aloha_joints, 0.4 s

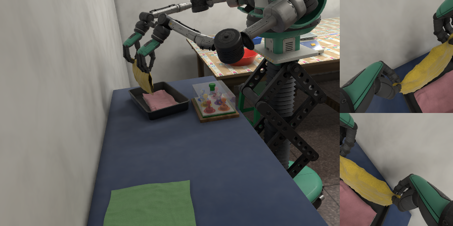R joints 85 44 -87 74 81 -47 10, 648 -201 222, 3 5 -100, 92 39 4, 1, tips 16 41 122, 21 56 124, 4 57 124, -12 54 121, -27 56 109. L joints 67 13 -63 83 26 -88 66, 588 -9 226, 3 -4 -100, -99 -17 -3, 1, tips 15 -38 123, 21 -52 125, 4 -55 124, -13 -49 122, -28 -51 109. Torso joints 322. Base. Camera 582 1235 608, -5 -90 -44, -99 11 -11
[1.167, 0.229, -1.106, 1.443, 0.461, -1.528, 1.155, 0.01, 0.015, -0.038, 0.123, 0.021, -0.052, 0.125, 0.004, -0.055, 0.124, -0.013, -0.049, 0.122, -0.028, -0.051, 0.109, 1.491, 0.763, -1.515, 1.288, 1.417, -0.824, 0.169, 0.01, 0.016, 0.041, 0.122, 0.021, 0.056, 0.124, 0.004, 0.057, 0.124, -0.012, 0.054, 0.121, -0.027, 0.056, 0.109, 0.322, 0.000, 0.000, 0.000]

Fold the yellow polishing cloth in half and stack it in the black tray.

[1.168, 0.224, -1.107, 1.439, 0.460, -1.529, 1.156, 0.00, 0.016, -0.043, 0.121, 0.021, -0.047, 0.124, 0.004, -0.055, 0.124, -0.013, -0.050, 0.122, -0.028, -0.051, 0.109, 1.490, 0.766, -1.514, 1.287, 1.420, -0.823, 0.163, 0.00, 0.016, 0.043, 0.121, 0.021, 0.054, 0.124, 0.004, 0.056, 0.124, -0.012, 0.055, 0.121, -0.028, 0.056, 0.109, 0.322, 0.000, -0.002, 0.001]
